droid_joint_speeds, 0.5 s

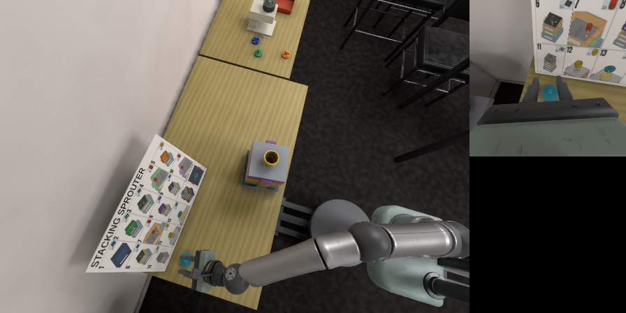R joints -13 64 28 54 103 -26 63, 842 330 90, 78 16 -61, 21 -98 0, 34. Torso joints 424. Base. Camera 743 153 906, 5 -29 -96, -96 -28 4

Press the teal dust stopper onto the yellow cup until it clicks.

[-0.03, 0.05, -0.07, 0.01, -0.09, 0.07, 0.13, 0.69, 0.000, 0.000, 0.000, 0.000]
